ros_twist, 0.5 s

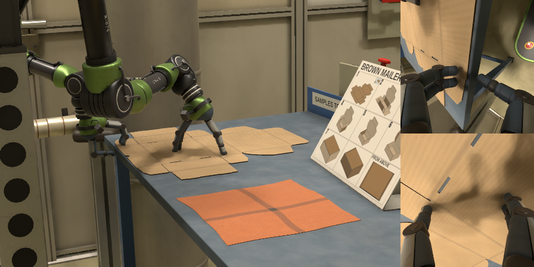R 410 -9 17, 0 0 -100, -70 72 0, 126, tips 0 -76 145, 12 73 147, -12 73 147. L 216 174 -5, 67 -1 -75, -75 1 -67, 29, tips 0 24 130, 12 -22 130, -12 -23 131. Base. Camera -243 -1759 536, 34 91 -25, 93 -36 -4

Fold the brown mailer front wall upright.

right_twist: {linear: {x: -0.006, y: 0.008, z: 0.000}, angular: {x: 0.00, y: 0.00, z: 0.00}}
right_gripper: {position: 0.126}
right_thumb: {thumb_x: 0.000, thumb_y: 0.000, thumb_z: 0.000}
right_index: {index_x: 0.000, index_y: 0.003, index_z: -0.003}
right_middle: {middle_x: 0.000, middle_y: 0.003, middle_z: 0.002}
left_twist: {linear: {x: 0.000, y: 0.000, z: 0.000}, angular: {x: 0.00, y: 0.00, z: 0.00}}
left_gripper: {position: 0.028}
left_thumb: {thumb_x: 0.000, thumb_y: 0.000, thumb_z: 0.000}
left_index: {index_x: 0.000, index_y: 0.000, index_z: 0.000}
left_middle: {middle_x: 0.000, middle_y: 0.000, middle_z: 0.000}
cmd_vel: {linear: {x: 0.000, y: 0.000}, angular: {z: 0.000}}
